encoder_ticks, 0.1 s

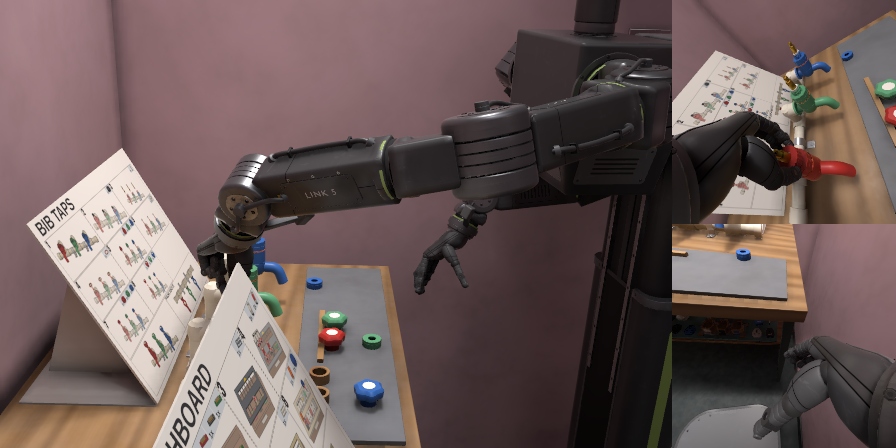R joints -54 3 10 136 24 -55 31, 207 -198 -24, -3 54 -84, 84 -44 -31, 81, tips 13 -10 103, 18 89 104, 3 90 105, -11 90 102, -24 88 86. L joints 87 38 -103 70 118 -47 -46, 613 170 141, -1 3 -100, -44 90 3, 23, tips 14 -21 105, 21 -56 106, 5 -55 104, -8 -35 48, -18 -35 43. Torso joints 759. Camera 573 1100 570, -10 -94 -33, -99 10 3
1434,2077,2159,3593,2321,1425,2396,81,13,-10,103,18,89,104,3,90,105,-11,90,102,-24,88,86,3033,2483,871,2841,3390,1519,1528,23,14,-21,105,21,-56,106,5,-55,104,-8,-35,48,-18,-35,43,759

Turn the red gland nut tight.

1436,2077,2159,3592,2320,1424,2396,81,13,-10,103,18,89,104,3,90,105,-11,90,102,-24,88,86,2968,2328,992,2504,3494,1166,1010,8,14,-44,97,19,-42,102,5,-46,100,-8,-35,48,-18,-35,43,759
